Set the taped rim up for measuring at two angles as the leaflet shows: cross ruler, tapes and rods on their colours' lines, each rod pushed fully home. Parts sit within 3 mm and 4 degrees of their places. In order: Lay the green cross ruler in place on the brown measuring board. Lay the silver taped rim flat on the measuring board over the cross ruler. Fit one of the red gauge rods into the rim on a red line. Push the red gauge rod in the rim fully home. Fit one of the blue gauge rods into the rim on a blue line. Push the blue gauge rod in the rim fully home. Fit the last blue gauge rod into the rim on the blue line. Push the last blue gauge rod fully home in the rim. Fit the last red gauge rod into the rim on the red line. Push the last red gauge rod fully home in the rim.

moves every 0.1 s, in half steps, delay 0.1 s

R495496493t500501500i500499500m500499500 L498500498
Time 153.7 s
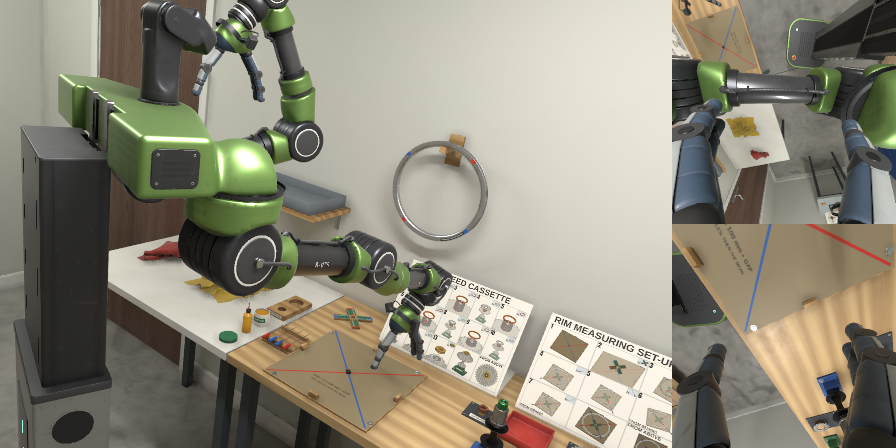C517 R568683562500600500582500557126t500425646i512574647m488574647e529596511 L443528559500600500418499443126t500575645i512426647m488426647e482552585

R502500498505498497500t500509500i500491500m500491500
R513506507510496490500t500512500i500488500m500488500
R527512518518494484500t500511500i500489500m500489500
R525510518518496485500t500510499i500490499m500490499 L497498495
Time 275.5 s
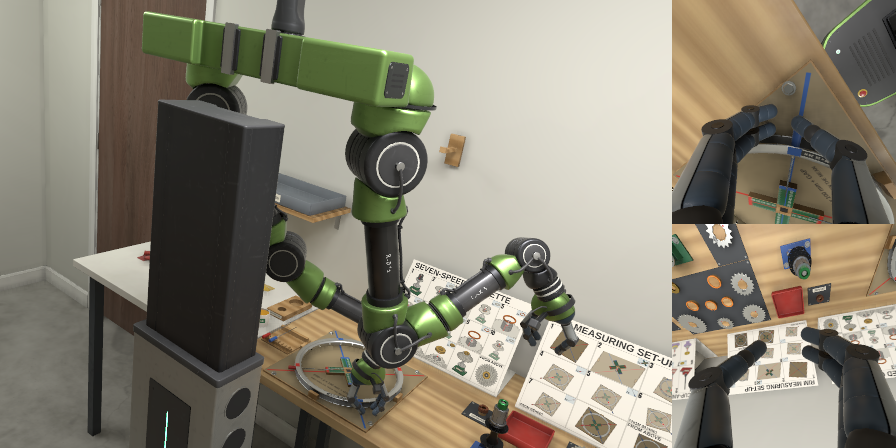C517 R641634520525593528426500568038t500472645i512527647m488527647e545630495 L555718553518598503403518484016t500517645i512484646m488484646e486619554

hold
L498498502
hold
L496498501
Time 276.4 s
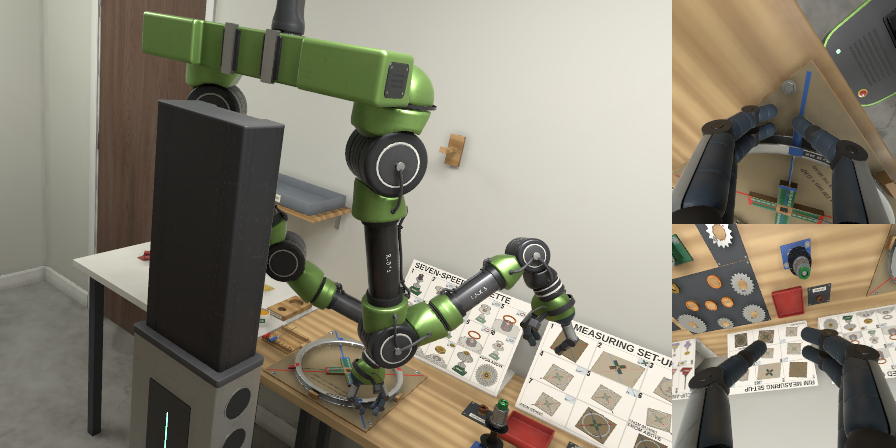C517 R641634520525593528426500568038t500472645i512527647m488527647e545630495 L555718553518598503403518484016t500517645i512484646m488484646e486619555

L496500501
hold
L494502499t500500501
hold
L497500495
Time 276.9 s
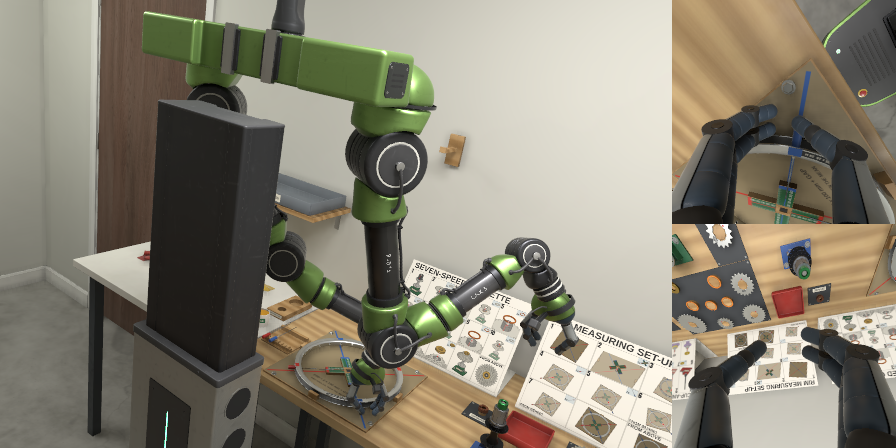C517 R641634520525593528426500568038t500472645i512527647m488527647e545630495 L554718553517598503403518484016t500517645i512484646m488484646e485619554

L497498493
L496492489
L492484488
L486474491t500501500i500499500m500499500
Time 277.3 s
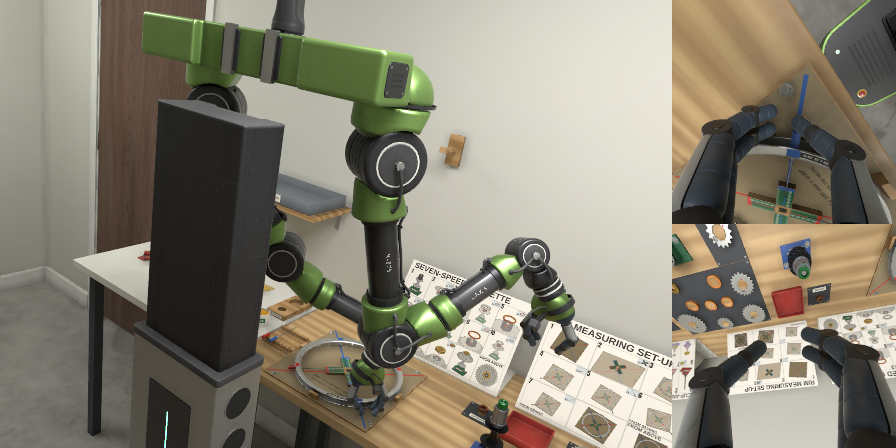C517 R641635520525593528426500567038t500472645i512527647m488527647e545630495 L554717551517598503403518484016t500517646i512484646m488484646e484619554

L479468495
L474470498
L475474501
L482484500
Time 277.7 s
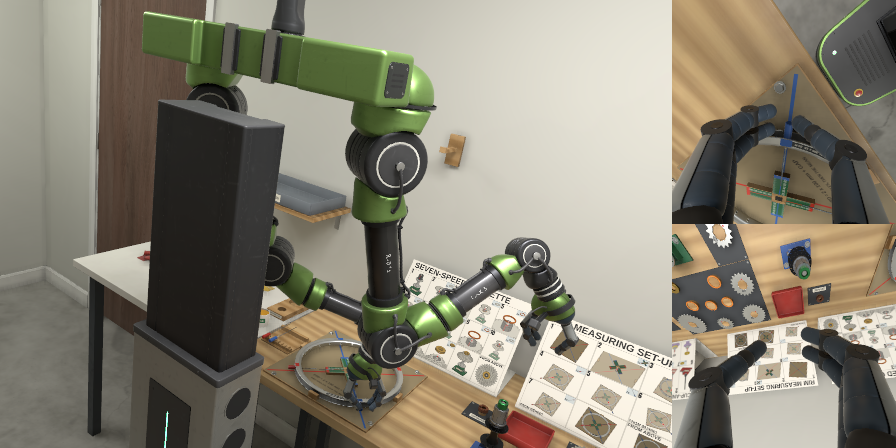C517 R641634520525593528426500568038t500472645i512527647m488527647e545630495 L551712551518598503403518484017t500518646i512483646m488483646e477623554

hold
hold
hold
hold
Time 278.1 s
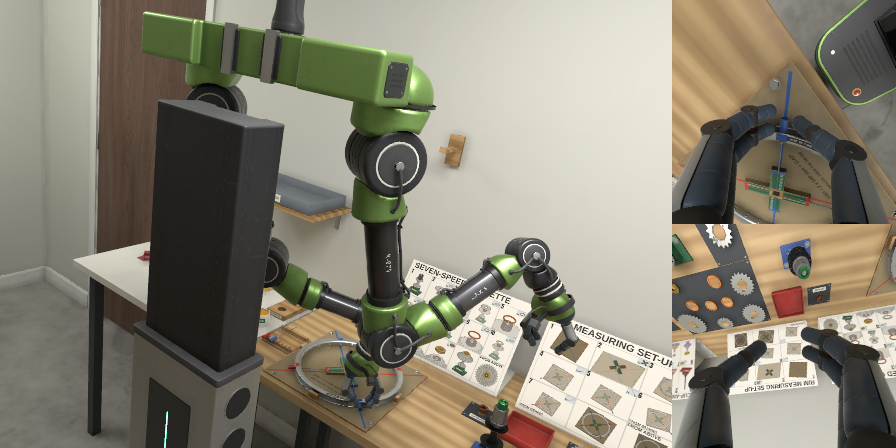C517 R641635520525593528426500568038t500472645i512527647m488527647e545630495 L550711551518598503403518484017t500518646i512483646m488483646e475624554

hold
hold
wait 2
L487496511500504500500t500502500i500499500m500499500
L474494527500508498500
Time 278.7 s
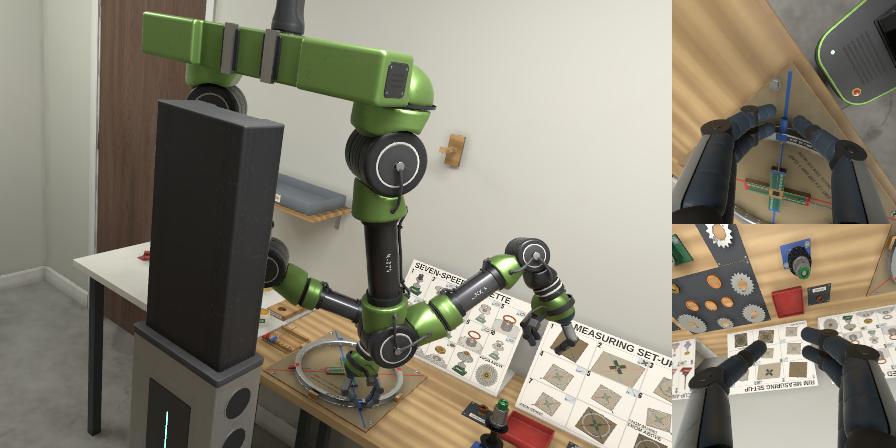C517 R641635520525593528426500568038t500472645i512527647m488527647e545630495 L549711552517598503403518485019t500518646i512483646m488483646e475624554

L455490547501514496500t500501500
L443488563502518492500
L427484578502522492500
L419484587500526490500
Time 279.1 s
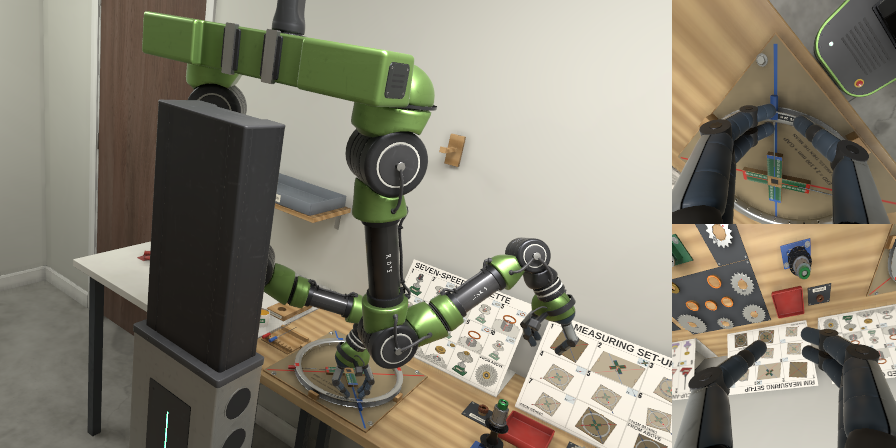C517 R641634520525593528426500567038t500472645i512527647m488527647e545630495 L539709563522598501402522496020t500519646i512482646m488482647e463628556

L416482592500528490500
L416482594500528490500
L415482596501528494500
L413484595504528501500
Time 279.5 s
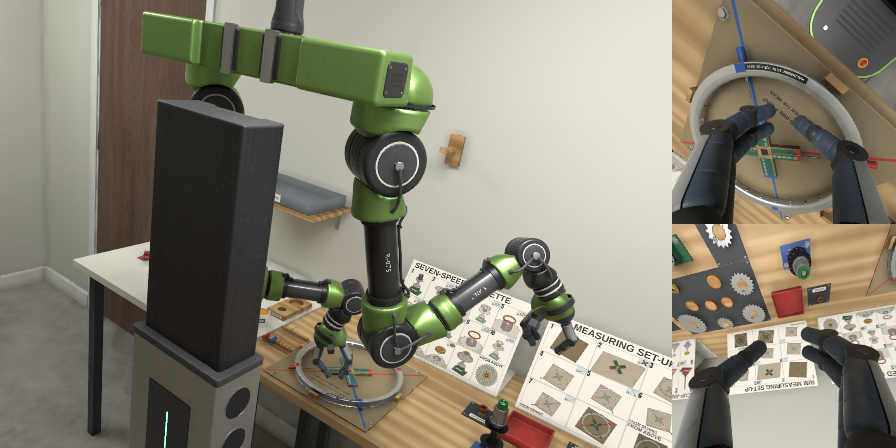C517 R641634520525593528426500568038t500472645i512527647m488527647e545630495 L527706578526596496404527510020t500519646i512482646m488482647e447631557

L412486599506528512500
L409490603506530518500
L406492610509532525500
L403496614510534527500
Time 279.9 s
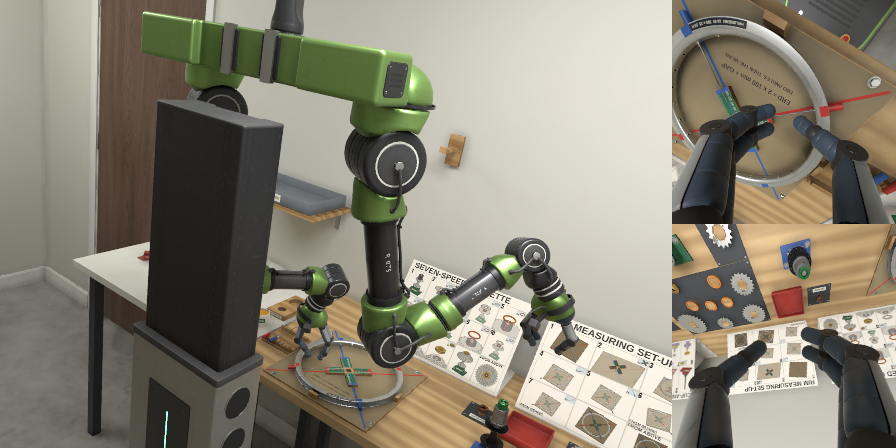C517 R641634520525593528426500568038t500472645i512527647m488527647e545630495 L512705595518598494406519528020t500519646i512482646m488482647e441632557

L400498617511534525500
L398500617511534523500
L402502609511532517500
L410502599510530512500
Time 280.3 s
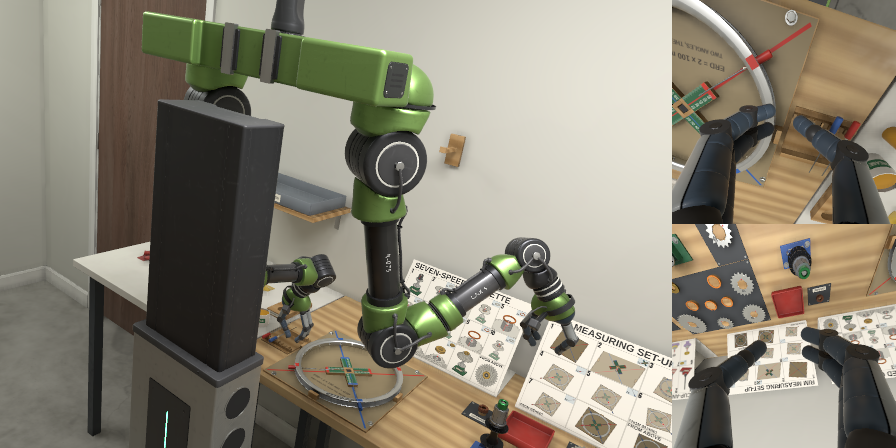C517 R641634520525593528426500567038t500472645i512527647m488527647e545630495 L495704616504600497412505547020t500519646i512482646m488482647e440632557

L427502580507524508500
L446500560505518505500
L469500536503512503500
hold
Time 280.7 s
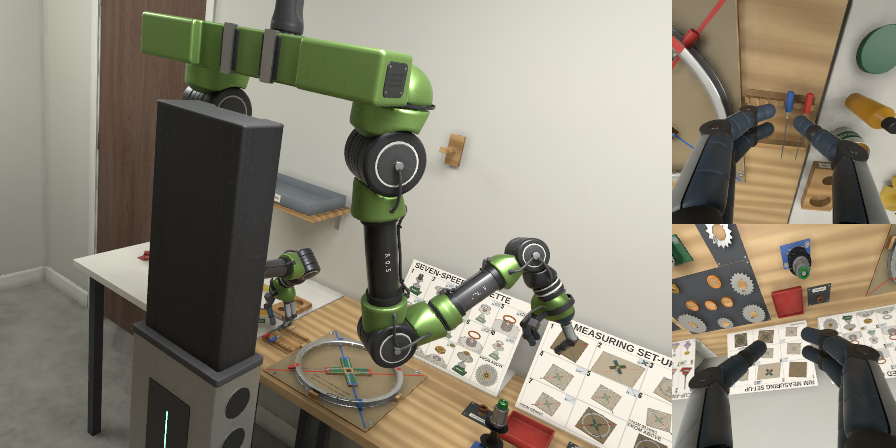C517 R641634520525593528426500568038t500472645i512527647m488527647e545630495 L484705628500600499419501558020t500519646i512482646m488482647e439632557

hold
hold
hold
hold
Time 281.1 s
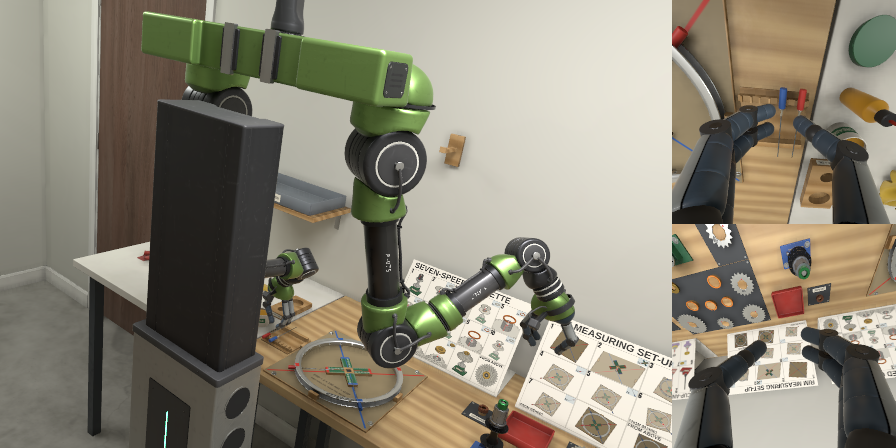C517 R641634520525593528426500568038t500472645i512527647m488527647e545630495 L484705628500600500419500559020t500519646i512482646m488482647e439632557

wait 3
L507502514504500499500
L517506533511500498500
L530510560517500498500
L539514581523500497500
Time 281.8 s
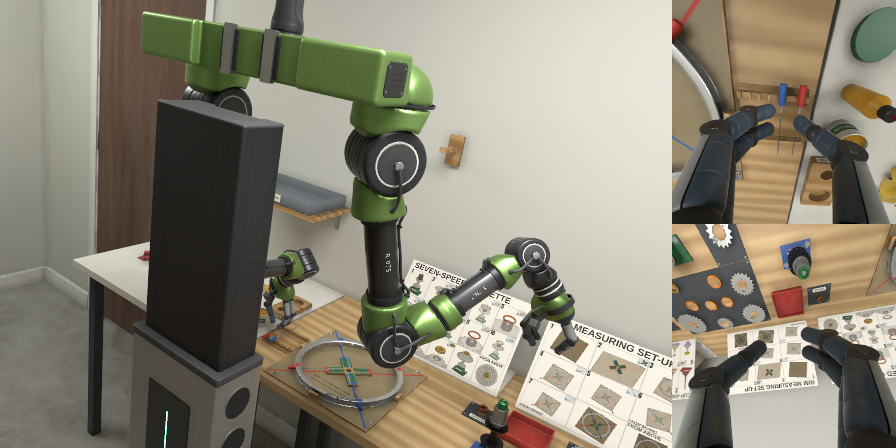C517 R641634520525593528426500568038t500472645i512527647m488527647e545630495 L486705631501600503419499559020t500519646i512482646m488482647e442632559

L550516597530498496500
L555520602531498497500
L551526593530500496500
L540530579523500497500
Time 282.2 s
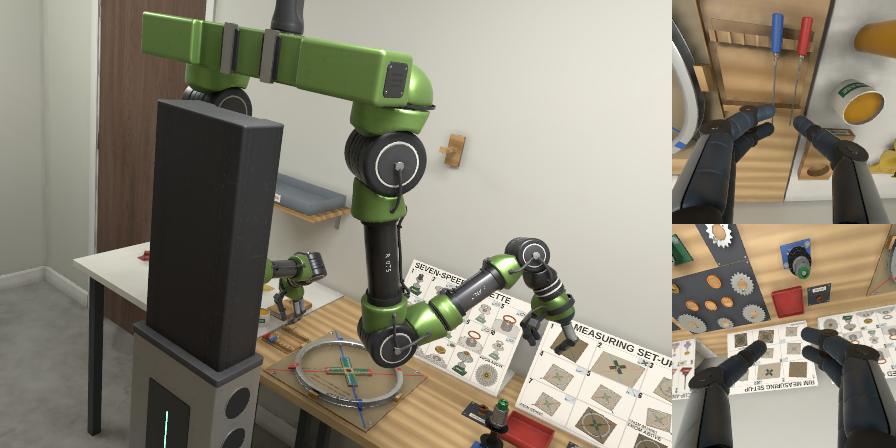C517 R641634520525593528426500568038t500472645i512527647m488527647e545630495 L495709648502598519418490557020t500519646i512482646m488482647e452630569

L525534553517500498500
L514532530511500498500
L503526507
L493518492
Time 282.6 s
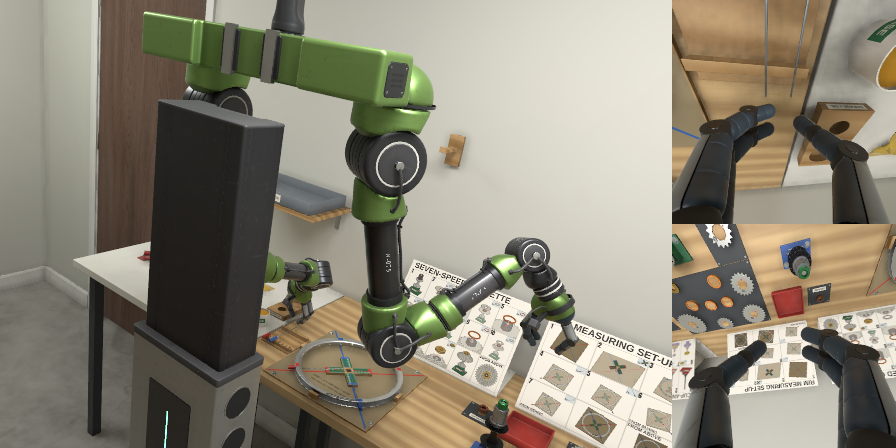C517 R641634520525593528426500568038t500472645i512527647m488527647e545630495 L500715658503596529418486556020t500519646i512482646m488482647e457627575

L487508485
L484504480
L484500478
L484498478
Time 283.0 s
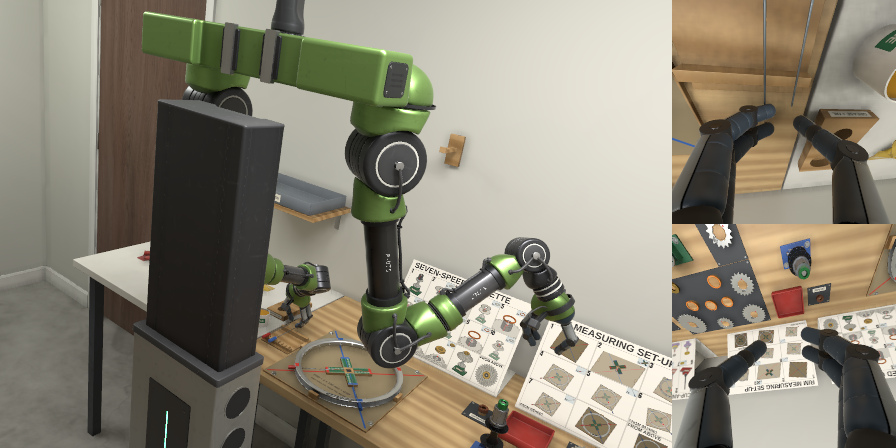C517 R641634520525593528426500568038t500472645i512527647m488527647e545630495 L498716655504596529418486556020t500519646i512482646m488482647e455628573

L487494483
L489490487
L489480485
L486472479496500499500
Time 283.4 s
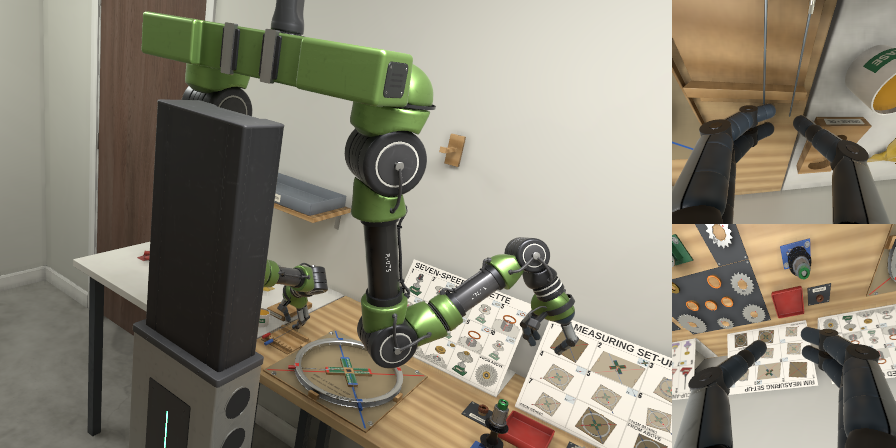C517 R641634520525593528426500568038t500472645i512527647m488527647e545630495 L496715652504596529419486556020t500519646i512482646m488482647e452629570

L478470460490500500500
L466474439484500500500
L454486414477500503500
L445496398472500504500
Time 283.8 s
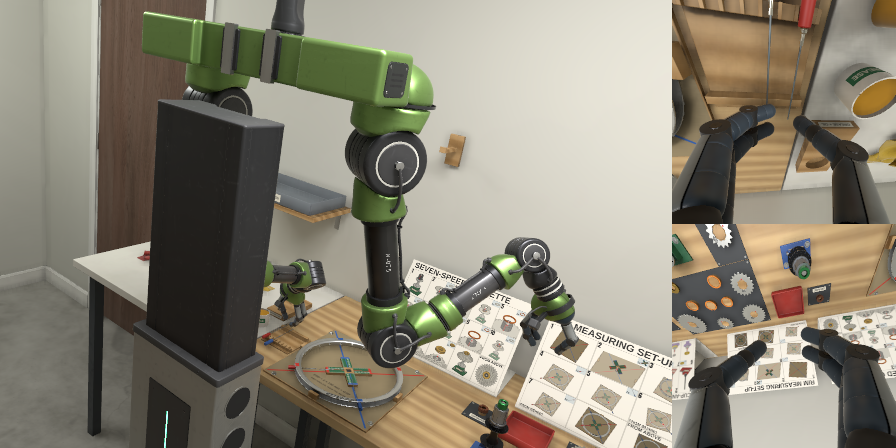C517 R641634520525593528426500568038t500472645i512527647m488527647e545630495 L492711645503597523418489557020t500519646i512482646m488482647e445631563

L444504393470500504500
L447506398472500504500
L457506417477500503500
L467504437481500502500
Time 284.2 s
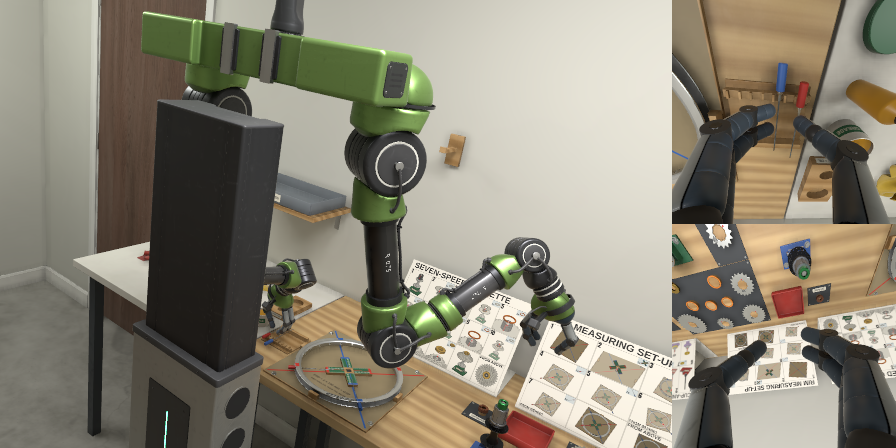C517 R641634520525593528426500568038t500472645i512527647m488527647e545630495 L483711627501600507419497558020t500519646i512482646m488482647e436632554

L481502465
L489500483
hold
hold
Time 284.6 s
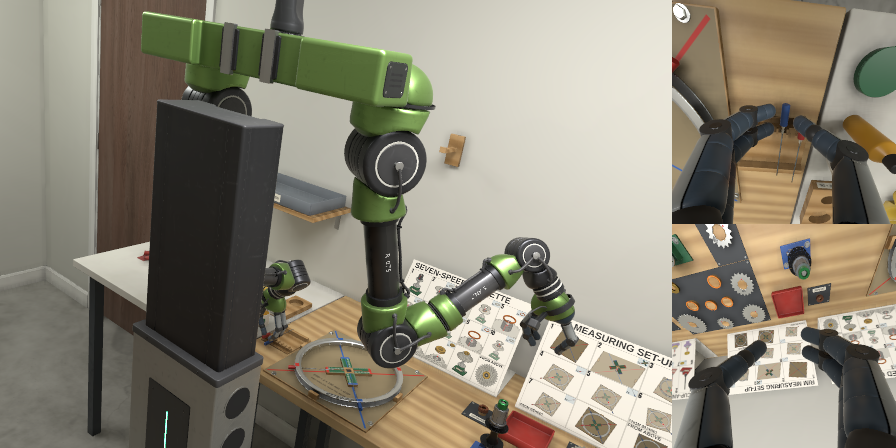C517 R641634520525593528426500568038t500472645i512527647m488527647e545630495 L479712621500600500419500558020t500519646i512482646m488482647e434632552

hold
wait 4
L498506502500502500500
L498512502
L496518501500504500500
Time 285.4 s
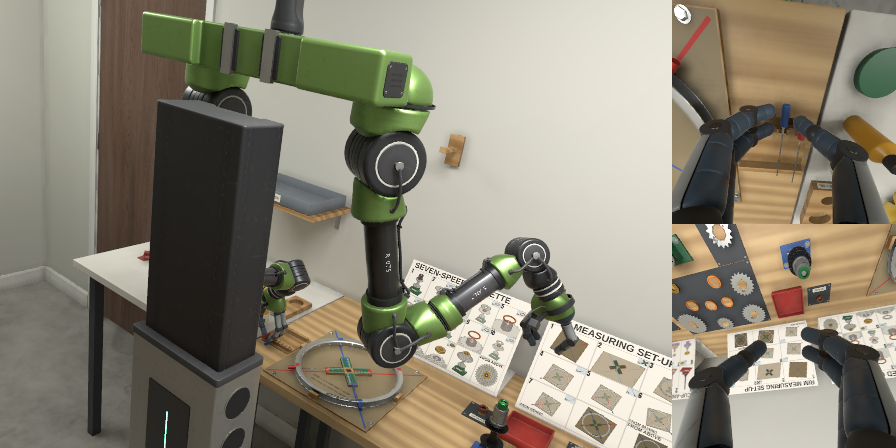C517 R641634520525593528426500568038t500472645i512527647m488527647e545630495 L479712621500600500419500559020t500519646i512482646m488482647e435632552

L496520499
L496522499
L498520500500502500500
L498516500
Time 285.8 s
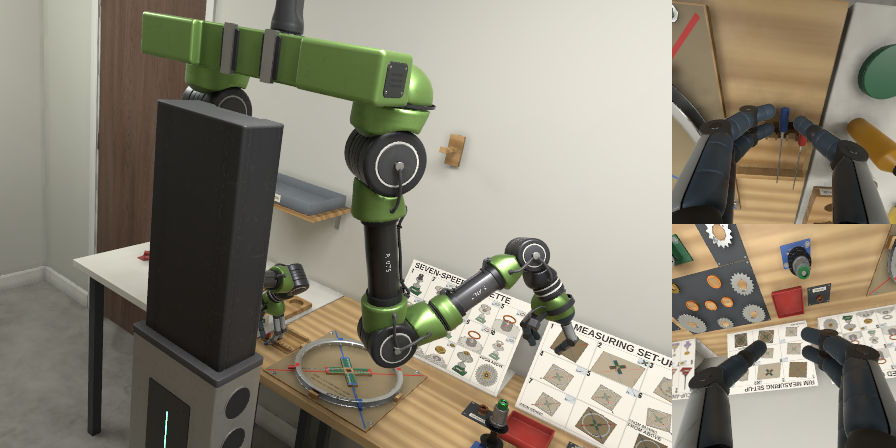C517 R641634520525593528426500568038t500472645i512527647m488527647e545630495 L479716621500600500420500560020t500519646i512482646m488482647e435632553

L498510500
hold
hold
hold
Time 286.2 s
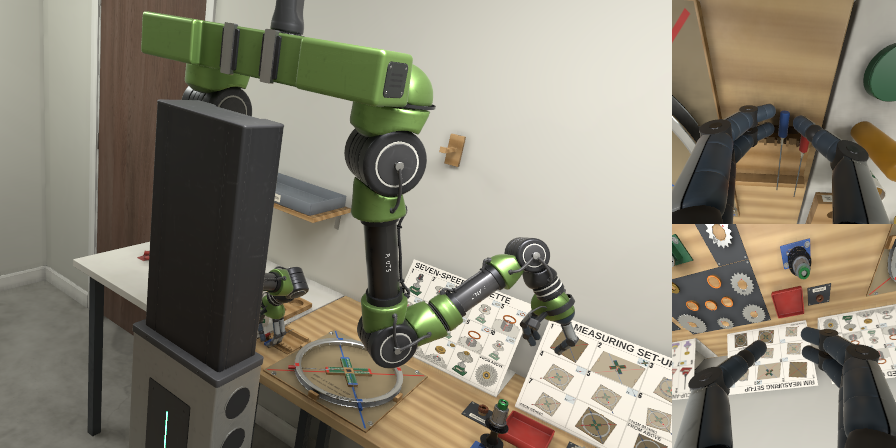C517 R641634520525593528426500568038t500472645i512527647m488527647e545630495 L479718621500600500420500560020t500519646i512482646m488482647e436632553

Lt500494500i500504500m500505500
hold
Lt500494500i500504500m500505500
Lt500494500i500505500m500505500
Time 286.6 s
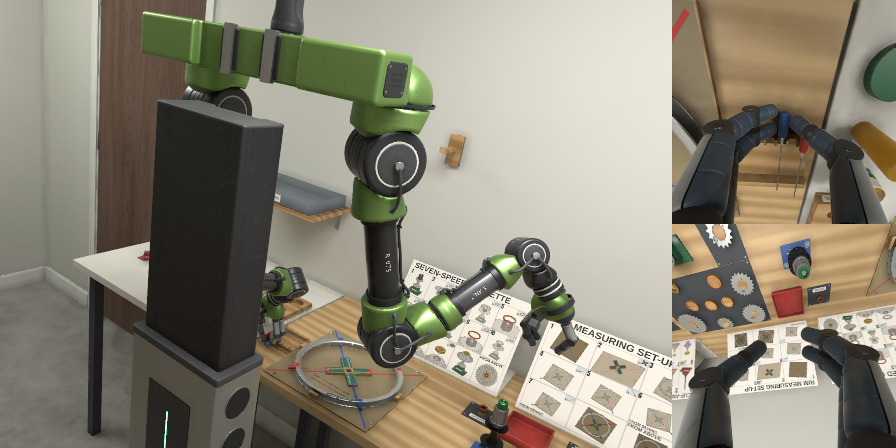C517 R641634520525593528426500568038t500472645i512527647m488527647e545630495 L479718621500600500420500560011t500514646i512486646m488486647e436632553

Lt500494500m500505500
Lt500494500i500505500m500505500
Lt500495500i500505500m500505500
Li500505500m500505500
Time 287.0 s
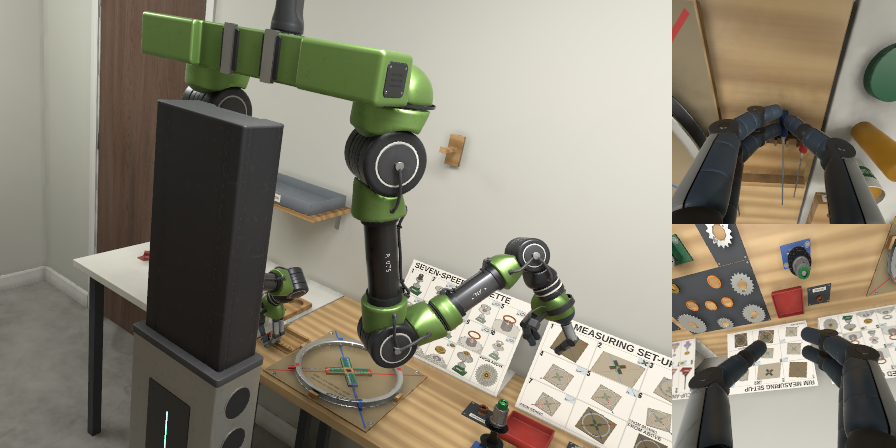C517 R641634520525593528426500568038t500472645i512527647m488527647e545630495 L479718621500600500420500560000t500507646i512491647m488492647e436632553

Li500505500m500504500
Lt500497498i500501499m500502499
Lt500494497i500502498m500504498
Lt500496498i500500499m500502498
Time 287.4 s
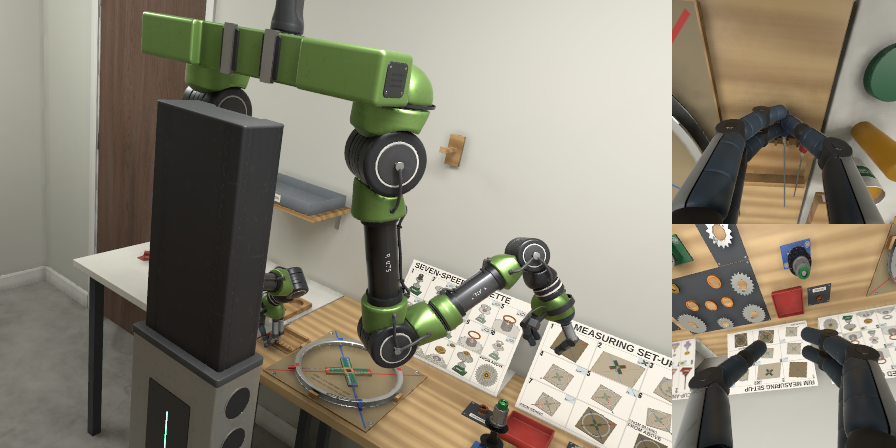C517 R641634520525593528426500568038t500472645i512527647m488527647e545630495 L479718621500600500420500560000t500505645i512494646m488493647e436632553

Lt500496499i500501500m500503499
hold
hold
Lt500496498i500502499m500504498
Lt500495498i500503499
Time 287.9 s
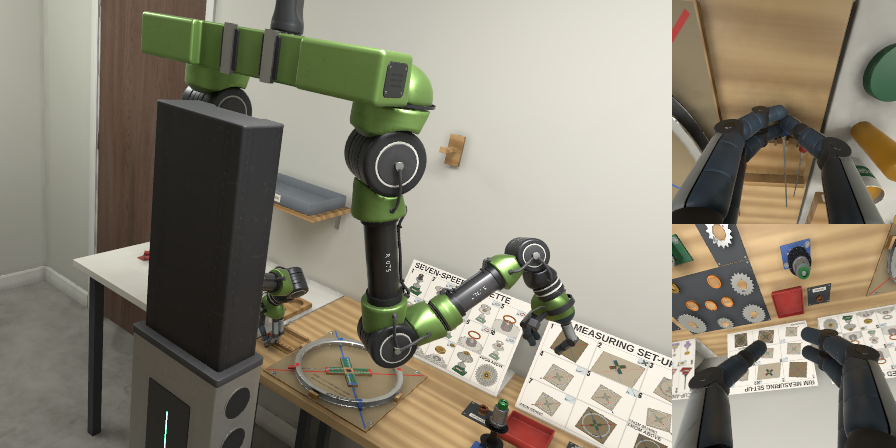C517 R641634520525593528426500568038t500472645i512527647m488527647e545630495 L479718621500600500420500560000t500504645i512494646m488493647e436632553

hold
hold
Lt500497498i500501499m500503499
Lt500504500i500495500m500497500
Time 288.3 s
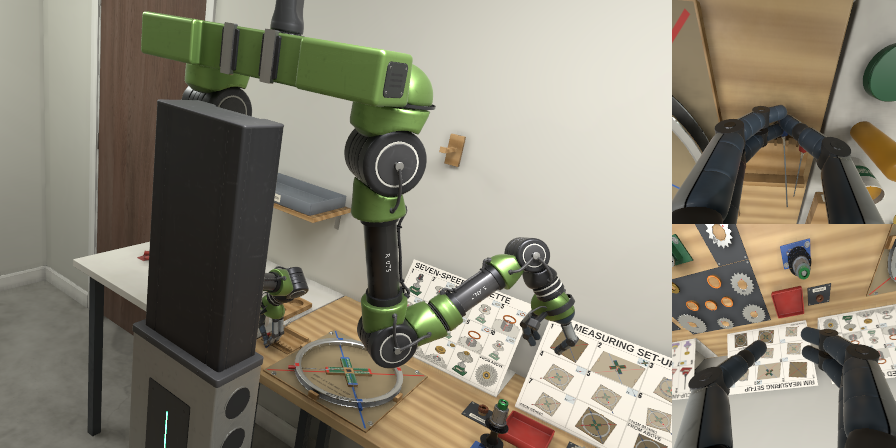C517 R641634520525593528426500568038t500472645i512527647m488527647e545630495 L479718621500600500420500560000t500504645i512494646m488493646e436632553

Lt500512500i500490500m500491500
L498498500t500515501i500488501m500489501
Li500491501m500490501
Lm500495500
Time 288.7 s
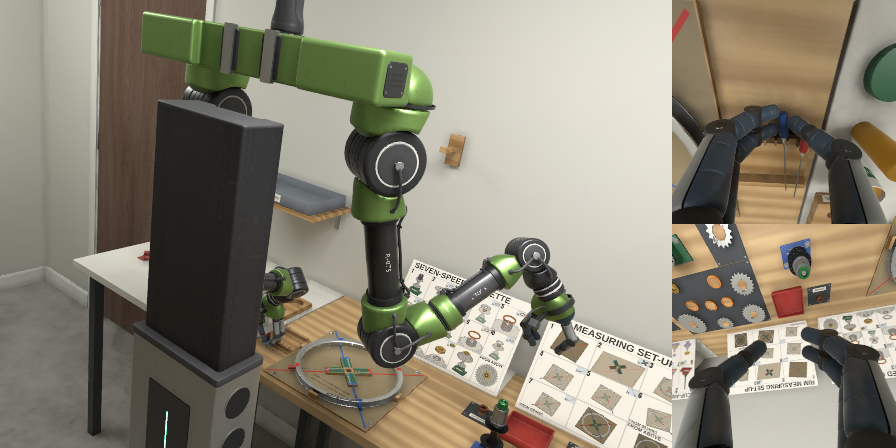C517 R641634520525593528426500568038t500472645i512527647m488527647e545630495 L479717621500600500420500560016t500517646i512484646m488484647e436632553

Lt500502500
hold
hold
L500498500
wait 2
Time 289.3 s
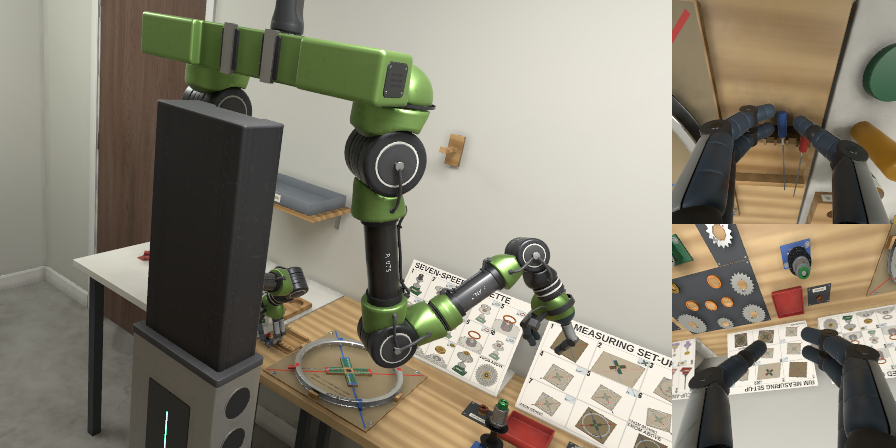C517 R641634520525593528426500568038t500472645i512527647m488527647e545630495 L479717621500600500420500560020t500519646i512482647m488482647e436632553

hold
hold
hold
hold
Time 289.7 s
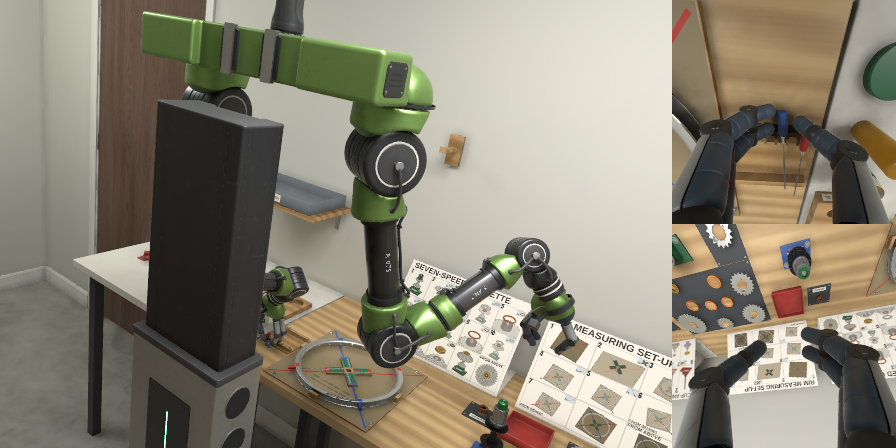C517 R641634520525593528426500568038t500472645i512527647m488527647e545630495 L479717621500600500420500560020t500519646i512482647m488482647e436632553

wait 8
L498498498502496498500
L498500498502492498500
L498502498502488498500
L500502500502486498500
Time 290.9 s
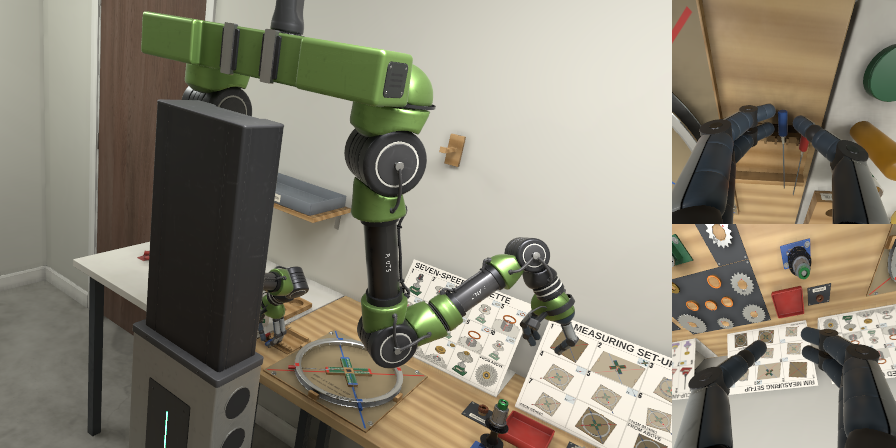C517 R641634520525593528426500568038t500472645i512527647m488527647e545630495 L479717621500600501419500558020t500519646i512482647m488482647e436632553

L500504500505486497500
L500504498505488497500
L500504498502492498500
L498504498
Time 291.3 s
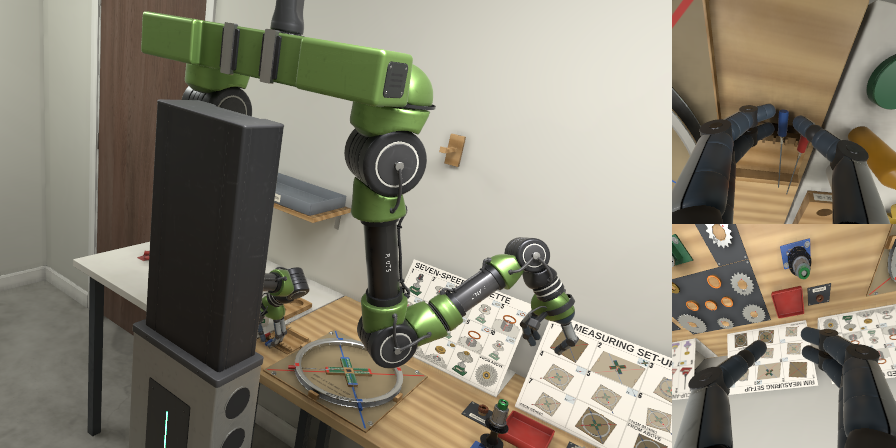C517 R641634520525593528426500568038t500472645i512527647m488527647e545630495 L480718621502600503414500552020t500519646i512482647m488482647e436632553

hold
hold
hold
Lt500494500i500505500m500505500
hold
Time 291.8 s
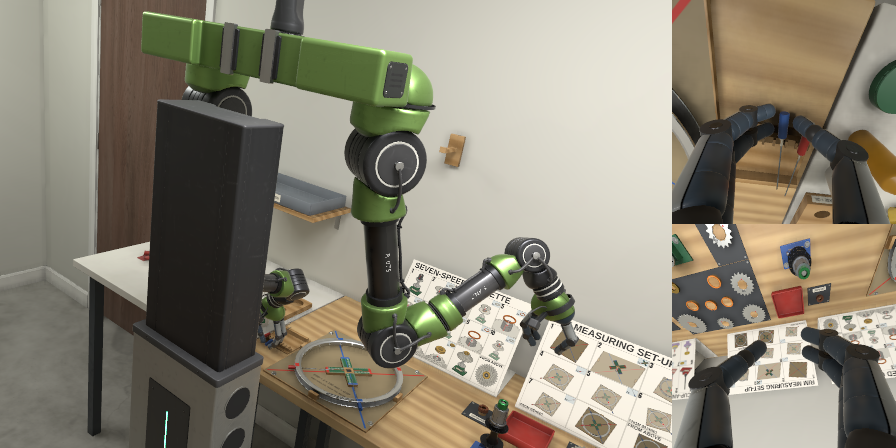C517 R641634520525593528426500568038t500472645i512527647m488527647e545630495 L480719621501600503414500551020t500519646i512482647m488482647e436632554

Lt500494500i500505500m500505500
Lt500494500i500506500m500505500
Lt500494500i500505500m500505500
Lt500499500i500501500m500502500
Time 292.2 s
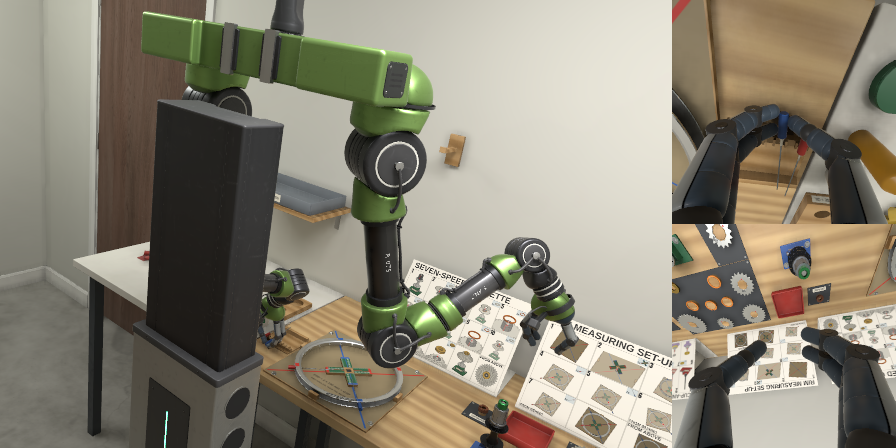C517 R641634520525593528426500568038t500472645i512527647m488527647e545630495 L480719621501600503414500551008t500512646i512487647m488487647e436632554

Lt500496498i500503498m500502499
Lt500493496i500506497m500505497
Lt500490495i500508497m500507497
hold
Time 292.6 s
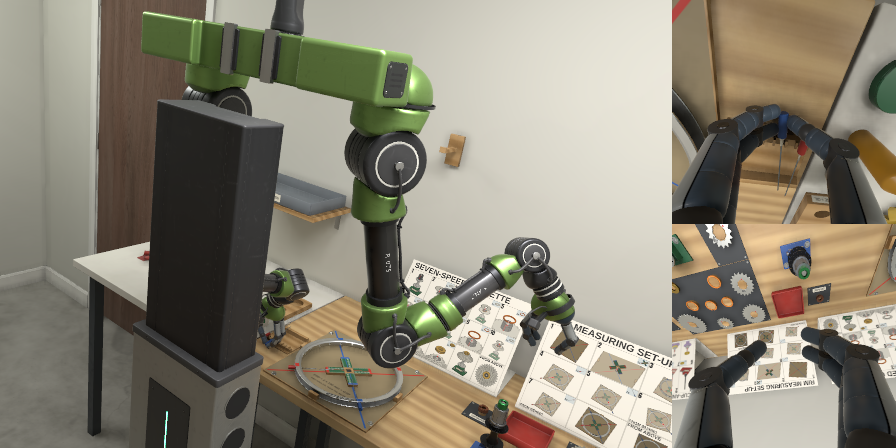C517 R641634520525593528426500568038t500472645i512527647m488527647e545630495 L480719621501600503414500551006t500511645i512488647m488488646e436632554

Li500508497
hold
Lt500492497
hold
hold
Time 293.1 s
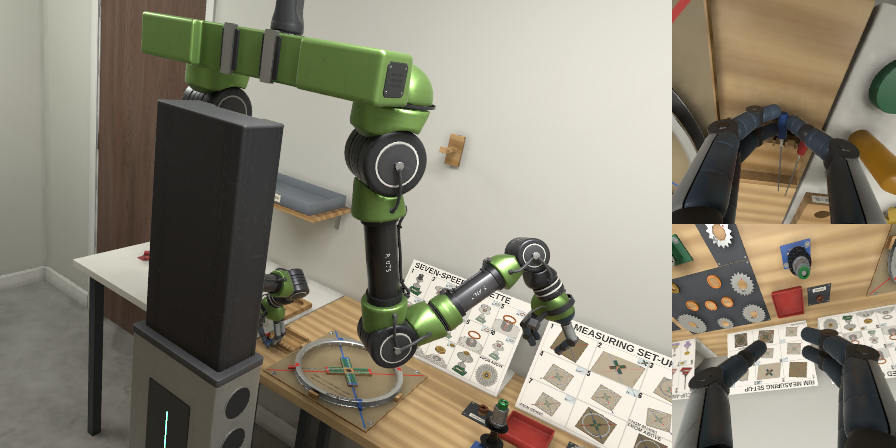C517 R641634520525593528426500568038t500472645i512527647m488527647e545630495 L480719621501600503414500551006t500511645i512488647m488488647e436632554

L498492500
L498484500
L500472500500496500500
L502464502500488500500
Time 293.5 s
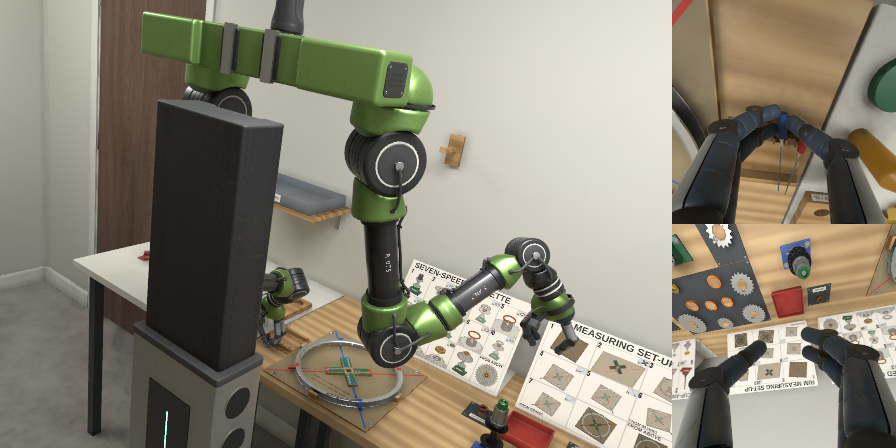C517 R641634520525593528426500568038t500472645i512527647m488527647e545630495 L480717621501600503414500551006t500511645i512488647m488488647e436632553

L508458510500474498500
L513460517499456496500
L521470527497436493500
L528480533496418489500
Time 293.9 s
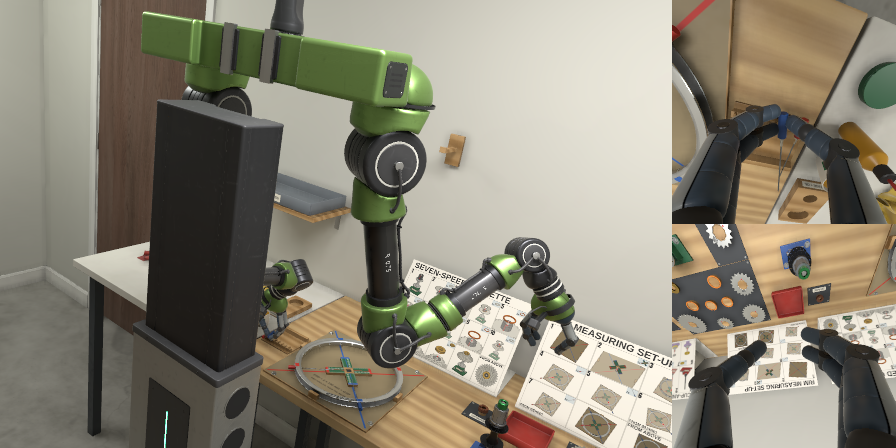C517 R641634520525593528426500568038t500472645i512527647m488527647e545630495 L482710623503600504404502530006t500511645i512488647m488488647e439632556

L529488537497408485500
L531490538498402479500
L529492537503400476500
L529492537506400475500
